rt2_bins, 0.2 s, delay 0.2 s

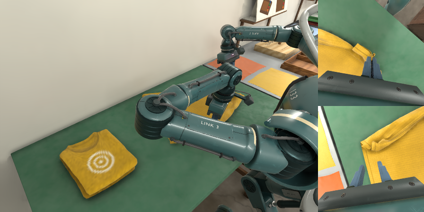R 483 -215 99, -25 1 -97, 3 100 0, 38. L 311 121 99, 8 3 -100, -34 94 0, 4. Base. Camera -10 649 638, 61 -50 -62, -65 -76 -1

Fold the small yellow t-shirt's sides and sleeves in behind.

0 126 129 127 128 122 115 167 128 128 128 128 128 128 246 128 128 128
